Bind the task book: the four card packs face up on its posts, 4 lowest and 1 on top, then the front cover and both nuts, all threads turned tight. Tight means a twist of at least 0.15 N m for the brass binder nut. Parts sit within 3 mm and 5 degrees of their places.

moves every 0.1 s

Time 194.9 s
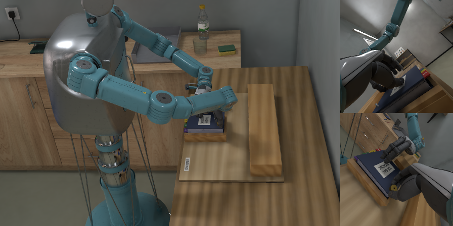C535 R524801651500600500489500599017t515529625i524561625m506561625e472735592 L504798664492571430507571570020t515470624i524435626m506435625e463761760

Rt501514496i499495499m500495498
Rt501515495i499494498m500493497 Lt500516503
R501500501499504500500t502518495i499492498m500492497
R500500501499510500500t502518494
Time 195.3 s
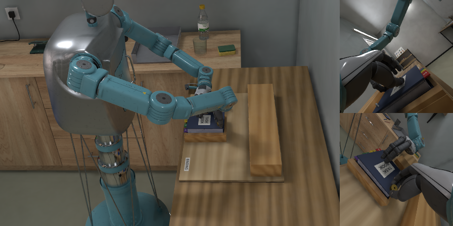C535 R524801651500600500491500600014t514531624i524561625m506561625e472735591 L504798665492571430507571570020t516470625i524435626m506435625e463761760

R501500500500518500500
R501500500500524500500
R501500500500528500500e493491478 Lt499517501
R501500500500529500500
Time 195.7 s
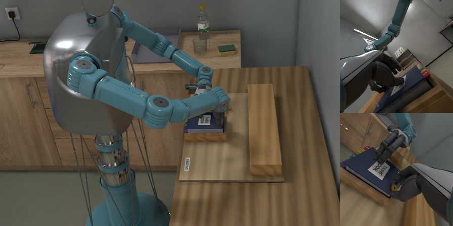C535 R524801651500600500517500598014t511532624i524560625m506561625e469734583 L504798665492571430507571570019t516470625i524435626m506435625e463761760

R500500500500529500500t506519494i498493497m500491496 Lt499518501
R500500501500529500500t508521493i498492497m499489495
R500500501501528500500t510524491i498490496m499487494
R500500501501527500500t511525491
